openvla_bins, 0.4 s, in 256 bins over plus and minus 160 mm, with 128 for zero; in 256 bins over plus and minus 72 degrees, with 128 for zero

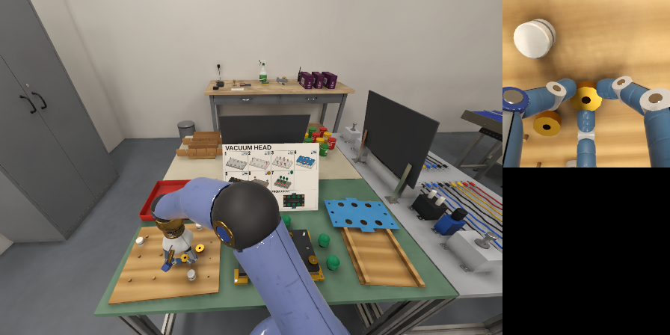R -229 310 658, 0 81 59, -86 -30 41, 23, tips 0 -19 146, 16 10 146, -18 10 146. Base. Head -3 36. Camera 664, 0 -81 -58

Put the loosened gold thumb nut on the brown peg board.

128 128 128 128 131 130 46 128 119 132 141 135 134 115 136 135 128 128 128 128 128
